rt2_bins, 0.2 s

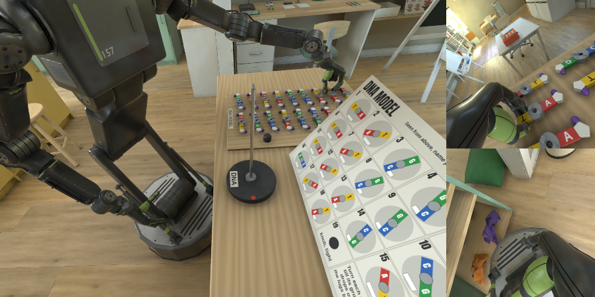R 121 -143 545, 10 87 -48, 43 -47 -77, 96, tips 15 -12 123, 21 106 124, 4 106 125, -13 107 122, -28 104 102. L 569 560 825, 5 -7 -100, -84 -54 0, 12, tips 15 -32 124, 24 -59 126, 7 -59 125, -10 -40 66, -21 -39 59. Base. Camera 620 -331 1307, -41 57 -71, 85 52 -8

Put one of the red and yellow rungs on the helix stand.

0 128 128 128 128 128 128 0 128 128 128 128 128 128 128 128 128 128 128 128 128 128 128 128 128 128 128 128 128 255 129 120 124 127 132 125 128 131 126 128 128 127 129 128 127 128 128 128
